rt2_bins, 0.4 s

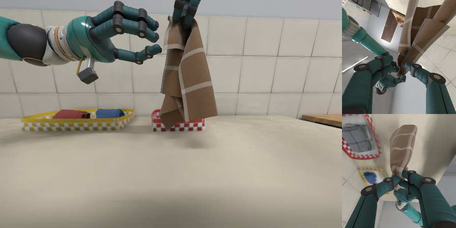R 443 -41 1070, 10 35 -93, -100 3 -9, 0, tips 0 -6 144, 12 6 146, -12 6 145. L 432 20 1024, -9 -100 3, 93 -10 -36, 25, tips 0 22 145, 12 -20 147, -12 -21 146. Base. Head -3 12. Camera 185 -5 933, 98 -5 -21, -5 -100 0

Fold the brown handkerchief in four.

0 128 128 128 128 128 128 255 128 128 128 128 128 128 128 128 128 127 115 128 128 128 128 203 128 128 128 128 128 128 128 128 128 128 128 128 128 128
